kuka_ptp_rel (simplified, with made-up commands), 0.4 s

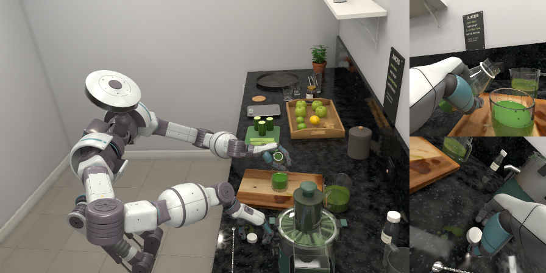R joints 139 64 -121 114 -123 56 -111, 740 -323 20, 0 0 -100, 100 -8 0, 64, tips 22 16 153, 30 100 155, 6 100 154. L joints 77 34 -52 111 -7 -70 92, 874 79 97, 68 -27 -68, -72 -43 -55, 5, tips 21 -41 152, 29 -72 153, 6 -62 153. Torso joints 408. Camera 835 -1413 1091, -19 86 -48, 98 16 -11

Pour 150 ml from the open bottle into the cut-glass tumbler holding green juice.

R: GRIP(51.6)
R: SET_thumb({thumb_x -0.4, thumb_y 6.7, thumb_z 0.0})
R: SET_index({index_x -0.1, index_y -6.1, index_z 0.0})
R: SET_middle({middle_x 0.1, middle_y -7.2, middle_z 0.0})
L: PTP_REL {A1 -1.29, A2 1.62, A3 3.26, A4 5.88, A5 3.79, A6 -2.14, A7 4.20}
L: GRIP(0.0)
L: SET_thumb({thumb_x 1.2, thumb_y -8.6, thumb_z -3.2})
L: SET_index({index_x -0.5, index_y 6.7, index_z -2.5})
L: SET_middle({middle_x 0.0, middle_y 3.9, middle_z -2.0})
